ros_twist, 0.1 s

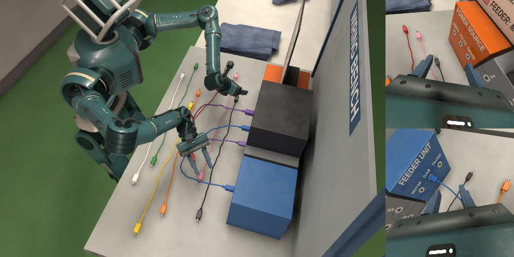R 503 -258 143, 59 -47 -65, -70 -70 -13, 44. L 531 199 152, 41 68 -61, 85 -52 -1, 77. Base. Camera 643 -926 1166, -17 62 -76, 95 30 3

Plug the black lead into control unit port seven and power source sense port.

right_twist: {linear: {x: 0.064, y: -0.252, z: -0.061}, angular: {x: -0.30, y: 0.18, z: -1.04}}
right_gripper: {position: 0.044}
left_twist: {linear: {x: -0.018, y: 0.157, z: -0.140}, angular: {x: 0.05, y: -0.06, z: 0.86}}
left_gripper: {position: 0.077}
cmd_vel: {linear: {x: 0.000, y: 0.000}, angular: {z: 0.00}}
